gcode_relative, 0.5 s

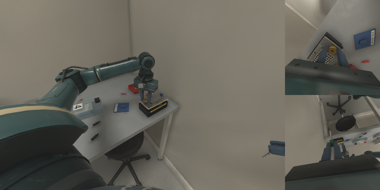R 409 -146 190, 21 67 -71, -95 32 2, 10. L 473 298 95, 1 0 -100, -14 99 0, 31. Base. Head 36 37. Camera 100 51 459, 65 47 -60, 58 -81 0

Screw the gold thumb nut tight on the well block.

T1 G91 G1 X0.0 Y0.0 Z0.0 A0.0 B0.0 C0.0 S0.4
T2 G91 G1 X0.5 Y0.1 Z0.4 A-0.5 B0.4 C62.1 S31.5
